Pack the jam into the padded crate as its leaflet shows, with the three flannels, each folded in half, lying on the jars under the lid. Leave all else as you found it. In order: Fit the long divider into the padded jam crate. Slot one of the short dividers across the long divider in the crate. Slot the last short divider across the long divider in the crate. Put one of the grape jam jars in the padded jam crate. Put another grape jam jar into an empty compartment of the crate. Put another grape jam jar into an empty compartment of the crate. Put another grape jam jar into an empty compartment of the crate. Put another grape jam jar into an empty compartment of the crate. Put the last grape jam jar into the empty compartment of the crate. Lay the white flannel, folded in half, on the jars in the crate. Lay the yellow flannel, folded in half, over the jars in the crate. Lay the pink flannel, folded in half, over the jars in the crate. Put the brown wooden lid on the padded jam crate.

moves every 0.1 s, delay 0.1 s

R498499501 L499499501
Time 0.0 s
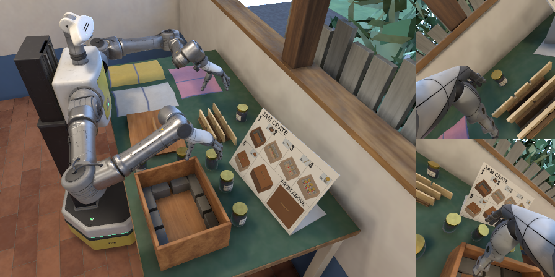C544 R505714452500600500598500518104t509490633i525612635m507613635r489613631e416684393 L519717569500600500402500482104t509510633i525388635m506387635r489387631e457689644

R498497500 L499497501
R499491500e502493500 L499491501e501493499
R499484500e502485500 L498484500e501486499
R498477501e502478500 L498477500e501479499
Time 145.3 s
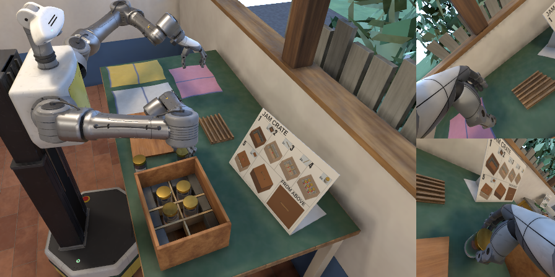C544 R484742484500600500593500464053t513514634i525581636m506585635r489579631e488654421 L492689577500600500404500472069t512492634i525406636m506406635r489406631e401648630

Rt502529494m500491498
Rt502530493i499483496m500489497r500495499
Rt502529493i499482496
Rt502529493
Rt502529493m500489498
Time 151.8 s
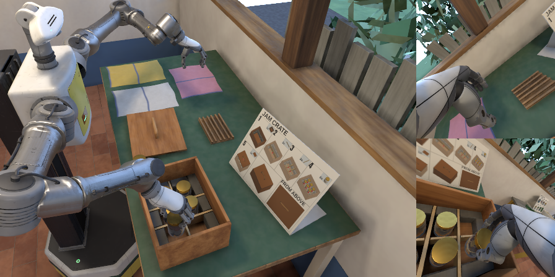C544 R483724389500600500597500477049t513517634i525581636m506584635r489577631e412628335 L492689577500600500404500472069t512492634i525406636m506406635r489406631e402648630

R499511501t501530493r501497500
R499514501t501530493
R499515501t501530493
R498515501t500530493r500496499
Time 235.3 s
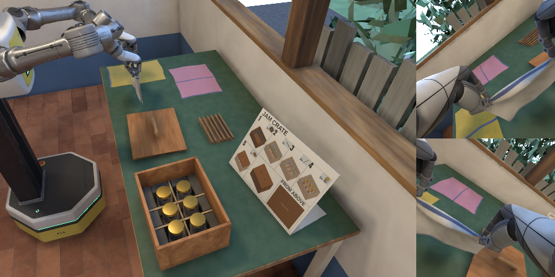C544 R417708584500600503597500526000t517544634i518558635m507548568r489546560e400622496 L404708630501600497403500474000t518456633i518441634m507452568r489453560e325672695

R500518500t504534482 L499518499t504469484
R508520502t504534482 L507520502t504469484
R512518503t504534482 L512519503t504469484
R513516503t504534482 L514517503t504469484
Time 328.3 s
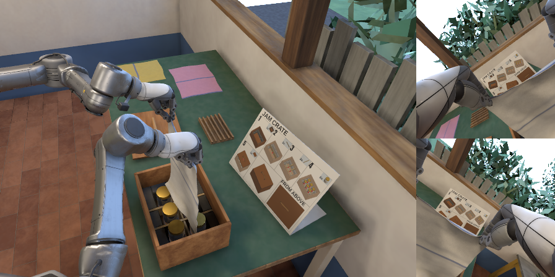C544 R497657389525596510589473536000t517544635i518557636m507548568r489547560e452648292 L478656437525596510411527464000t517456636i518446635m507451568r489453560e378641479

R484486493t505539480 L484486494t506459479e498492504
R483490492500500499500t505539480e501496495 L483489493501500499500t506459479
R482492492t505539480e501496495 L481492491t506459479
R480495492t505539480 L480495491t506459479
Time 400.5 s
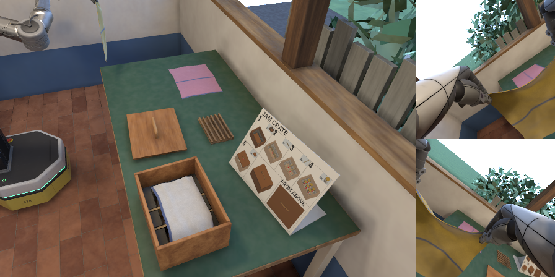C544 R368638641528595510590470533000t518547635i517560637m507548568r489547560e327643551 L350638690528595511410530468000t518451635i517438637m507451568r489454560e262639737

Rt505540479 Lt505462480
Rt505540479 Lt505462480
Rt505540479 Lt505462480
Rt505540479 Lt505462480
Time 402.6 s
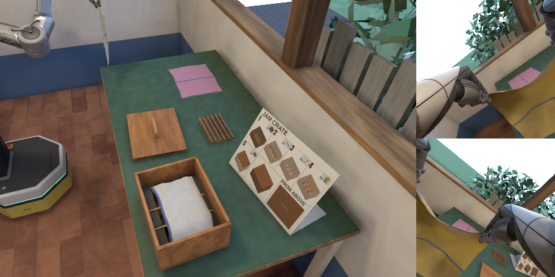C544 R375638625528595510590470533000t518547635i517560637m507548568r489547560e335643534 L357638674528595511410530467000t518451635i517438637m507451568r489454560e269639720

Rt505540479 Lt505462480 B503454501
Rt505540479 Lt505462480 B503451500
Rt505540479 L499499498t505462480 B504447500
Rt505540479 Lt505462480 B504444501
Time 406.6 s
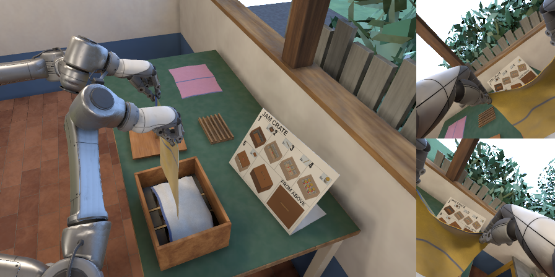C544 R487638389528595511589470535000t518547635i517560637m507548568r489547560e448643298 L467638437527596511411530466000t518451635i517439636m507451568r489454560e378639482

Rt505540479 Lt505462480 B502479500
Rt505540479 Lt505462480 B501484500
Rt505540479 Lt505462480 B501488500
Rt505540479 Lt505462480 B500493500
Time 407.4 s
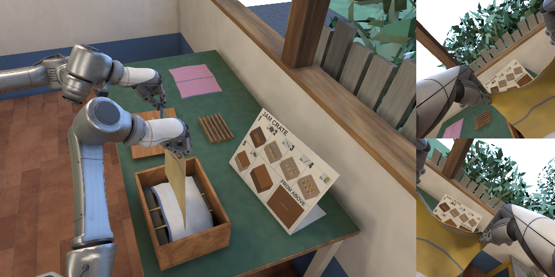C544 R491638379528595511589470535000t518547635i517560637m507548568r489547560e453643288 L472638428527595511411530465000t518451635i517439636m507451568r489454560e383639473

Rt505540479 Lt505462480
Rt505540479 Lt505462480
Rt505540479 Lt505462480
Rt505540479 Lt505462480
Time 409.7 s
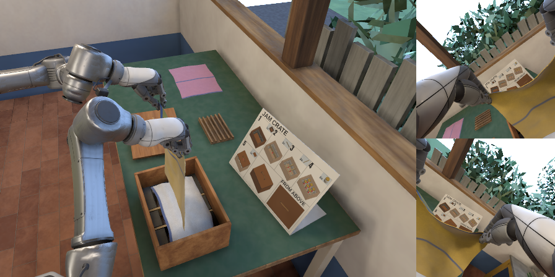C544 R491638379528595511589470535000t518547635i517560637m507548568r489547560e453643288 L472638428527595511411530465000t518451635i517439636m507451568r489454560e383639473

Rt505540479 Lt505462480
Rt505540479 Lt505462480
Rt505540479 Lt505462480
Rt505540479 Lt505462480
Rt505540479 Lt505462480
Rt505540479 Lt505462480
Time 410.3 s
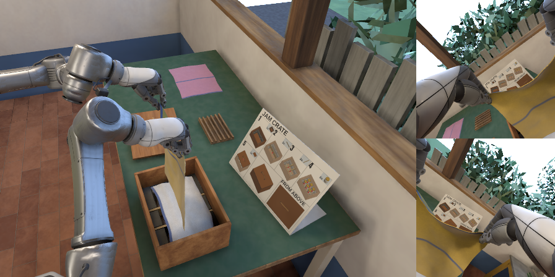C544 R491638379528595511589470535000t518547635i517560637m507548568r489547560e453643288 L472638428527595511411530465000t518451635i517439636m507451568r489454560e383639473

Rt505540479 Lt505462480
Rt505540479 Lt505462480
Rt505540479 Lt505462480
Rt505540479 Lt505462480
Rt505540479 Lt505462480
Rt505540479 Lt505462480
Rt505540479 Lt505462480
Rt505540479 Lt505462480
Rt505540479 Lt505462480
R496501500t505540479 L496501500t505462480
R492503500t505540479 L492504501t505462480
R490504500t505540479 L490505502t505462480
R490505501t505540479 L489505502t505462480
R490505501t505540479 L489506502t505462480
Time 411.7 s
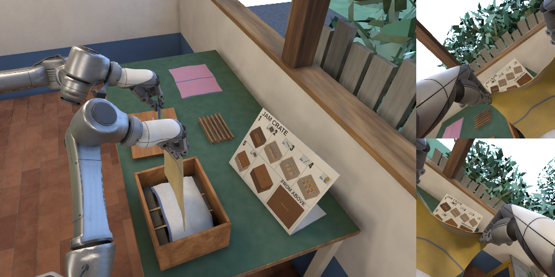C544 R489639379528595511589470535000t518547635i517560637m507548568r489547560e452644288 L470640429528595511411530465000t518451635i517439636m507451568r489454560e381640474

R490505500t505540479 L490506502t505462480
R490505500t505540479 L490506501499499500500t505462480
R490505500t505540479 L490506501t505462480
R490506501500499501500t505540479 L490506501t505462480
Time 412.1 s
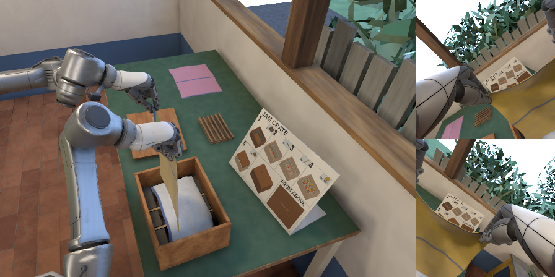C544 R485642380528595511589470535000t518547635i517560637m507548568r489547560e452646288 L466642430528595511411530465000t518451635i517439636m507451568r489454560e378643476

R491506501t505540479 L490506502t505462480
R493507500t505540479 L491507502t505462480
R495508500t505540479 L493509501t505462480
R496509500t505540479 L496510499t505462480
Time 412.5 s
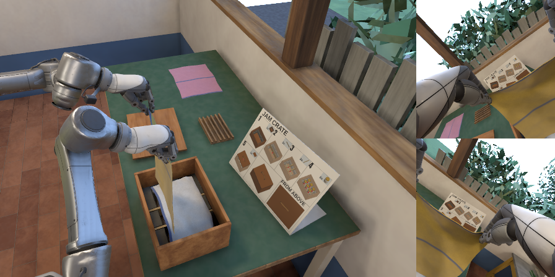C544 R482645380527596511589471536000t518547635i517560637m507548568r489547560e451648288 L462645431528595511411530464000t518451635i517439636m507451568r489454560e375645477

R498510500t505540479 L498511499t505462480
R499510499t505540479 L499509499t505462480
R499509499t505540479 L499508499t505462480
Rt505540479 L499506499t505462480
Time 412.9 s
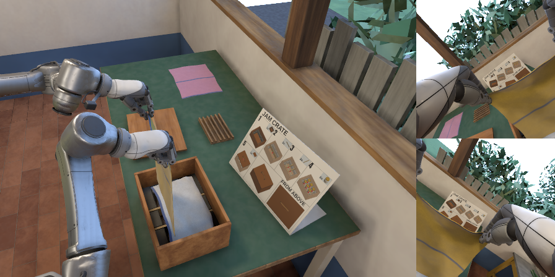C544 R482649381527596511589471536000t518547635i517560637m507548568r489547560e450651288 L461650431528595511411530464000t518451635i517439636m507451568r489454560e374649477

R499501499t505540479 Lt505462480
Rt505540479 Lt505462480
Rt505540479 Lt505462480
Rt505540479 Lt505462480
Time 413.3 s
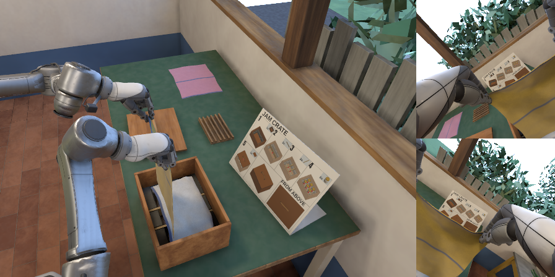C544 R482651380527596511589471536000t518547635i517560637m507548568r489547560e450652287 L461652431528596511411530464000t518451635i517439636m507451568r489454560e373650477

Rt505540479 Lt505462480
R499501500t505540479 L499501500t505462480
R499506500t505540479 L499506500t505462480
R499510500t505540479 L499510500t505462480
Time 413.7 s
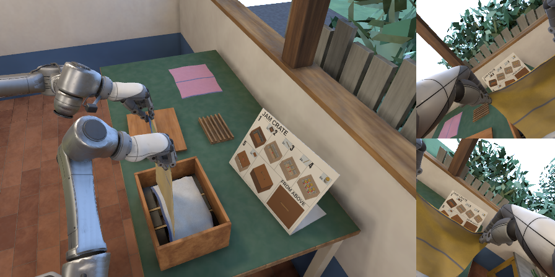C544 R482651380527596511589471536000t518547635i517560637m507548568r489547560e450652287 L462652431528596511411530464000t518451635i517439636m507451568r489454560e373650477

R500512500t505540479 L500512500t505462480
R502511501t505540479 L503511501t505462480e498503500
R506508502t505540479 L506508502t505462480
R509506503t505540479e501497501 L508505504500500501500t505462480
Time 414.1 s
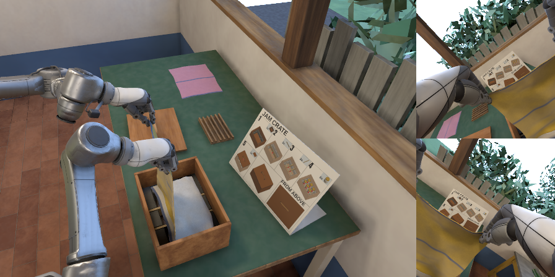C544 R482656381527596511589471536000t518547635i517560637m507548568r489547560e449655287 L462657431527596511411529464000t518451635i517439636m507451568r489454560e372652477

R509505504t505540479e501498501 L509505504t505462480
R509504504500500501500t505540479 L509505504t505462480
R509505504t505540479 L509505504t505462480
R509505504t505540479 L509505504499500500500t505462480
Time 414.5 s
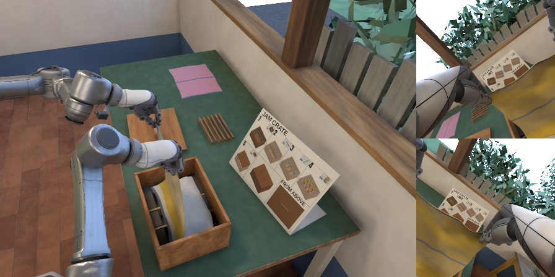C544 R487659383526596511589472536000t518547635i517560637m507548568r489547560e449655287 L467660433526596511411528464000t518451635i517439636m507451568r489454560e372652477

R509505504500500500500t505540479 L509505504t505462480
R509505503t505540479 L509505504t505462480
R509506503500500500500t505540479 L509506504500500501500t505462480
R508506503t505540479 L508506503t505462480
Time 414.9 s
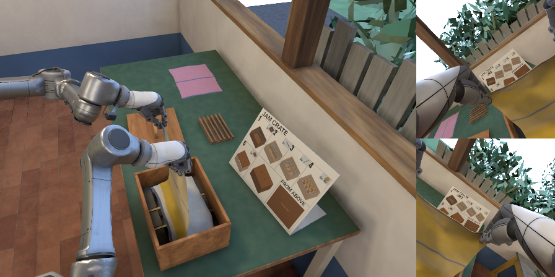C544 R491661384526596510589472536000t518547635i517560637m507548568r489547560e449655288 L471662435526596510411528464000t518451635i517439636m507451568r489454560e373653476

R508506504500500501500t505540479 L508506503t505462480
R508506504t505540479 L508507503t505462480
R508506504t505540479 L508507503500500500500t505462480
R508507503500500500500t505540479 L508506504499500501500t505462480
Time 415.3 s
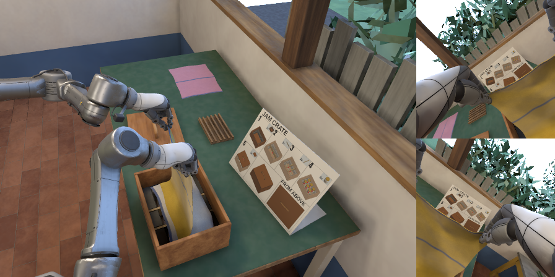C544 R495665386524597510590474536000t518547635i517560637m507548568r489547560e449656290 L475666436525596510410527464000t518451635i517439636m507451568r489454560e374654475

R508507503500500501500t505540479 L508506504t505462480
R508506503t505540479 L508506504t505462480
R509506503500500501500t505540479 L508507503500500500500t505462480
R508507503t505540479 L508507503500500501500t505462480
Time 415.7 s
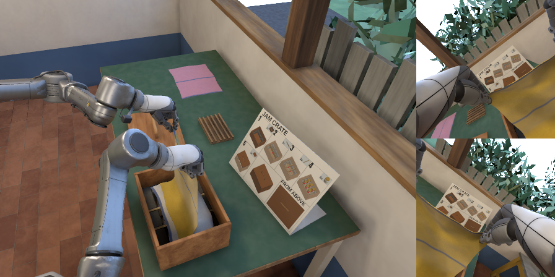C544 R499668388523597510590475536000t518547635i517560636m507548568r489547560e448657291 L479669438523597509410525464000t518451635i517439636m507451568r489454560e375654474

R508507504t505540479 L508507503t505462480
R508507503499500500500t505540479 L508506503t505462480e505497497
R508506503t505540479 L508506504499500500500t505462480e505498497
R508506503500500501500t505540479 L508506504499500501500t505462480
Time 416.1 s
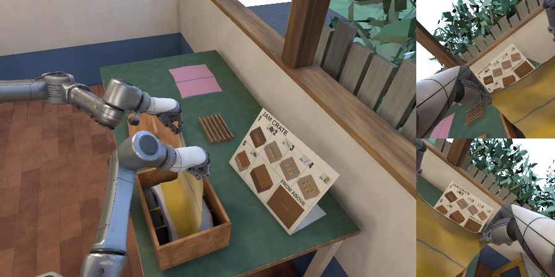C544 R503671389522597509590476536000t518547635i517560636m507548568r489547560e448657293 L483672439522597509410524464000t518451635i517439636m507451568r489454560e377654472

R508507503t505540479 L508507503t505462480
R508507503500500501500t505540479 L508507503t505462480
R508507503t505540479e501497506 L508507503500500500500t505462480
R507507504t505540479 L507507503t505462480
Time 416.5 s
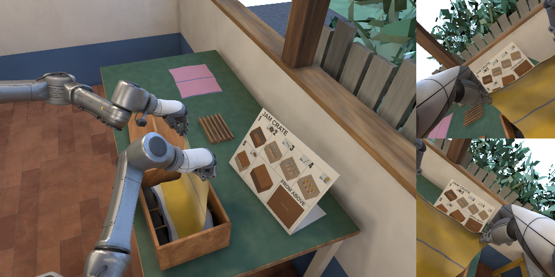C544 R507675391521598508590478536000t518547635i517560636m507548568r489547560e448657295 L487676441521597508410522464000t518451635i517439636m507451568r489454560e378655471

R507507503500500500500t505540479 L507507503500500501500t505462480
R507507503500500501500t505540479 L507507503t505462480
R508507503t505540479 L508507504t505462480
R508507503t505540479 L508507503499500500500t505462480
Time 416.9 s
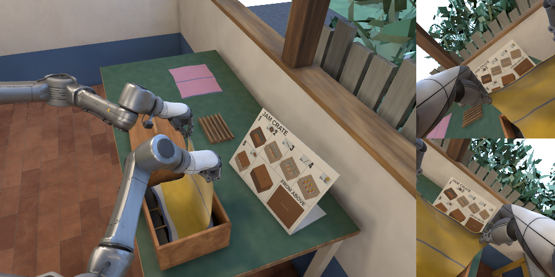C544 R511678392520598508591479537000t518547635i517560636m507548568r489547560e449657297 L491679442519598508409521464000t518451635i517439636m507451568r489454560e380655469

R507507503500500500500t505540479 L507507503t505462480
R507507503t505540479 L507507503t505462480
R507508503499500501500t505540479 L507508504500499501500t505462480
R508507503t505540479 L508507503t505462480
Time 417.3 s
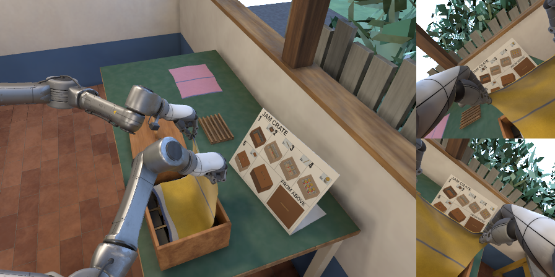C544 R515682394519598508591480537000t518547635i517560636m507548568r489547560e448657300 L494683444519598507409520464000t518451635i517439636m507451568r489454560e381656467

R508507503t505540479 L508507503t505462480
R508507503t505540479 L507507503500500500500t505462480
R507507503500500501500t505540479 L507507504t505462480
R506506503t505540479 L507506503500500500500t505462480
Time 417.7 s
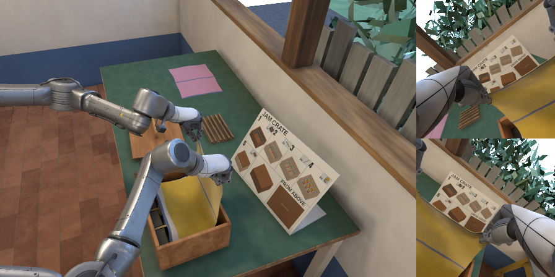C544 R519686395518598507591481537000t518547635i517560636m507548568r489547560e448657303 L498687445517598507409519463000t518451635i517439636m507451568r489454560e383656464

R505505502t505540479 L505505502t505462480
R503503501t505540479 L503503501499500500500t505462480
Rt505540479 Lt505462480
R499499500t505540479 L499499500500500500500t505462480
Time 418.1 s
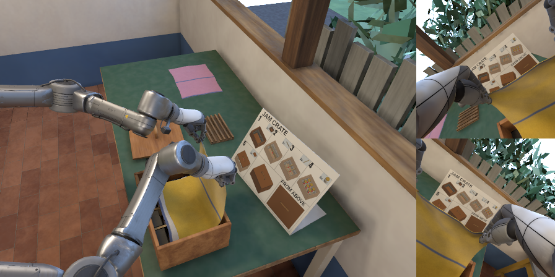C544 R521688396517598507591482537000t518547635i517560636m507548568r489547560e448657305 L501689447517598507409518463000t518451635i517439636m507451568r489454560e385656463

Rt505540479 Lt505462480
Rt505540479 Lt505462480
Rt505540479 Lt505462480
Rt505540479 Lt505462480
Rt505540479 Lt505462480
Rt505540479 Lt505462480
Rt505540479 Lt505462480
Rt505540479 Lt505462480
Rt505540479 Lt505462480
Rt505540479 Lt505462480
R499500499t505540479 Lt505462480
R498505499500500501500t505540479 L498504499500500501500t505462480
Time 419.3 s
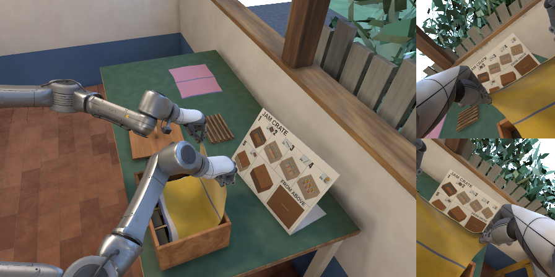C544 R521688397517598507591482537000t518547635i517560636m507548568r489547560e448657305 L501689447517598507409518463000t518451635i517439636m507451568r489454560e385656463

R498510499t505540479 L498510498t505462480
R497512498499500501500t505540479 L497513498499500502500t505462480
R496512497499500501500t505540479 L496512498t505462480
R494511497499500501500t505540479 L494511497t505462480e499503499
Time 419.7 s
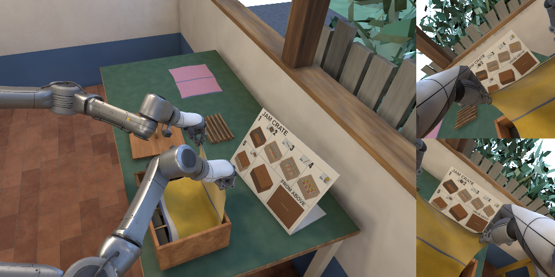C544 R521693396515599506591484537000t518547635i517560636m507548568r489547560e447659305 L501694446515599506409516463000t518451635i517439637m507451568r489454560e385657462

R491510496500500501500t505540479 L491510495500500501500t505462480
R489507495t505540479 L489507495t505462480
R488505494t505540479 L488505495t505462480
R487505494t505540479e499503494 L488504495t505462480
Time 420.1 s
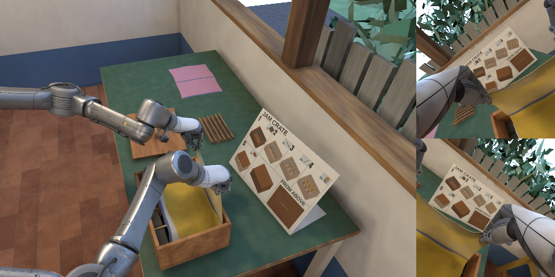C544 R517697395514599506592484537000t518547635i517560636m507548568r489547560e446662303 L497698445514599506408515463000t518451635i517439637m507451568r489454560e383659463

R487504495t505540479 L487505495t505462480
R487505495t505540479 L487505495t505462480
R488505495499500501500t505540479 L487505495t505462480
R488505495t505540479 L488505494499500501500t505462480
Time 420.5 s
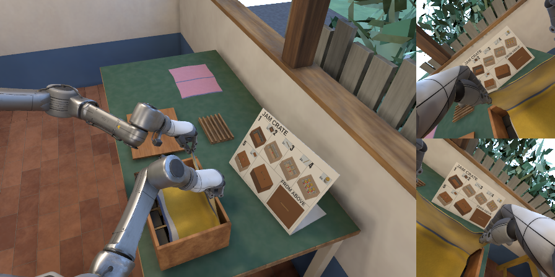C544 R512699393514599506592485537000t518547635i517560636m507548568r489547560e445664299 L492700443514599506408515463000t518451635i517439637m507451568r489454560e379662464

R488506495t505540479 L488505494t505462480
R488506494500500501500t505540479 L488505495t505462480
R488505495500500502500t505540479 L488505495500500501500t505462480
R488506495t505540479 L488505495t505462480
